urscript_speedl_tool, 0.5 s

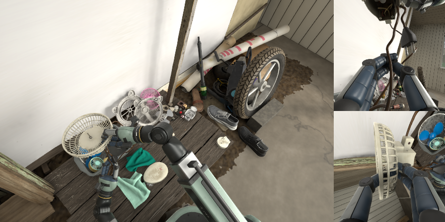R -182 726 362, -88 46 13, 46 89 -5, 0, tips 0 6 139, 12 19 149, -12 17 149. L -173 931 362, 16 -53 83, 92 -22 -32, 0, tips 0 -13 137, 12 9 141, -12 11 141. Camera 1340, 7 82 56, 100 -8 0

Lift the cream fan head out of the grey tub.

speedl(in_tool([0.000, 0.000, 0.000, 0.00, 0.00, 0.00]), a=5) # right
rq_move(255) # right
set_thumb([0.000, 0.000, 0.000]) # right
set_index([0.000, 0.000, 0.000]) # right
set_middle([0.000, 0.000, 0.000]) # right
speedl(in_tool([0.000, 0.000, 0.000, 0.00, 0.00, 0.00]), a=5) # left
rq_move(254) # left
set_thumb([0.000, 0.000, 0.000]) # left
set_index([0.000, 0.000, 0.000]) # left
set_middle([0.000, 0.000, 0.000]) # left
